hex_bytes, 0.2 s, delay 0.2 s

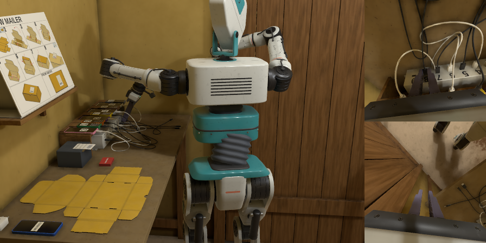R 151 550 2169, -10 98 16, -85 0 -53, 20. L -322 655 2099, -44 89 5, -13 0 -99, 15. Base. Camera 703, 0 31 95, 100 2 0

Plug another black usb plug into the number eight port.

800800800800800800D888677F27C07EF862807CE8801803803
